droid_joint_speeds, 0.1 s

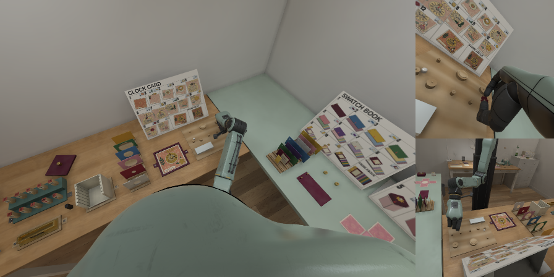R joints 34 17 90 25 -64 -39, 650 -272 57, 20 -8 -98, 98 3 20, 5, tips 22 38 128, 24 72 130, 8 52 82, -13 49 73. Torso joints 664. Base. Camera 98 -21 832, 53 -16 -83, -30 -96 0

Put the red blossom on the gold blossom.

[-0.16, -0.71, 0.67, 0.15, 0.72, -0.10, 0.99, 0.000, 0.000, 0.000, 0.003, -0.010, 0.004, 0.000, 0.000, -0.009, 0.000, 0.005, -0.014, 0.000, 0.000, 0.000, 0.00]
